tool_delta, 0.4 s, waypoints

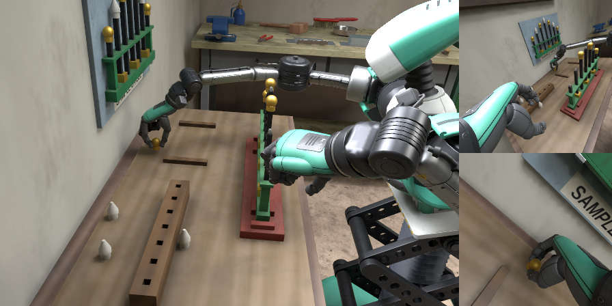R -196 568 1080, 0 100 -1, -100 0 -2, 16, tips 15 30 124, 24 60 125, 6 62 125, -10 40 62, -21 40 56. L 120 336 539, 0 90 43, 81 25 -53, 42, tips 15 -18 125, 24 -76 126, 6 -75 125, -10 -40 66, -21 -39 60. Base. Camera 615, 2 48 88, 100 -5 0

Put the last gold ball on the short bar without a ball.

R554453444500500500485t501511497i499495498m500494498r500501496l500500497 L500500500500500500501t500500500i500500500m500500500r500500500l500500500 B500500500
